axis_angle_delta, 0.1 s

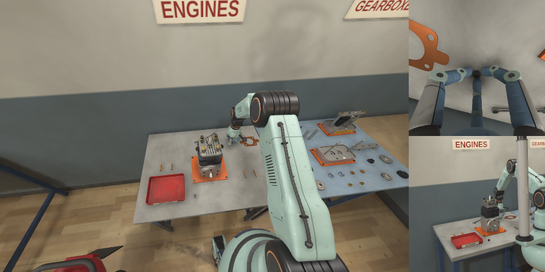R 579 -62 13, 0 -1 -100, 10 100 -1, 19, tips 0 -19 145, 16 8 145, -14 9 144. Base. Head -8 50. Camera 47 199 744, 64 -9 -77, -14 -99 0

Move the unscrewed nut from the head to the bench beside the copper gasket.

position: 0.0 0.0 0.0; gripper: 2.3; thumb: 0.0 0.3 0.2; index: 0.4 0.2 0.2; middle: -0.3 0.2 0.0
base: 0.0 0.0 0.0
